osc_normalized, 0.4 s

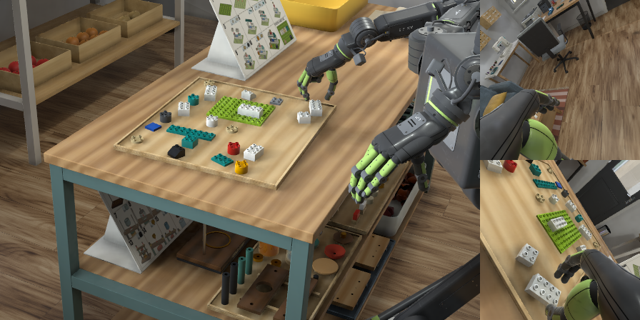R 202 -521 55, -2 -14 -99, 98 -19 1, 41, tips 15 18 124, 23 75 125, 6 75 125, -10 40 66, -22 39 60. L 356 354 294, 0 0 -100, -100 0 0, 96, tips 15 12 123, 21 -106 124, 4 -106 125, -13 -107 122, -28 -104 102. Base. Camera 817 1325 912, -19 -85 -49, -98 19 4

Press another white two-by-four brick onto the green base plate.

[0.013, 0.032, -0.118, 0.000, 0.000, 0.000, 0.14, 0.000, 0.000, 0.000, 0.000, 0.000, 0.000, 0.000, 0.000, 0.000, 0.000, 0.000, 0.000, 0.000, 0.000, 0.000, 0.000, 0.000, 0.000, 0.000, 0.000, 0.000, -1.00, 0.000, 0.000, 0.000, 0.000, 0.000, 0.000, 0.000, 0.000, 0.000, 0.000, 0.000, 0.000, 0.000, 0.000, 0.000, 0.000, 0.000, 0.000]
